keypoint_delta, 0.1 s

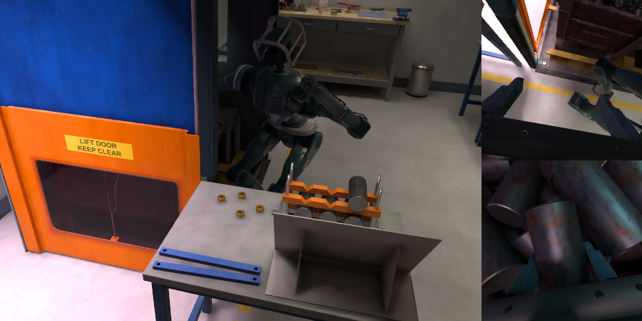R -547 1204 2271, -45 89 -2, 47 25 85, 61. L 194 715 1647, -51 85 12, 24 0 97, 110. Base. Camera 1621, 1 49 87, 100 -3 0

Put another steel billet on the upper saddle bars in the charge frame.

R501492498505502508496498492 L500500500 B500500500
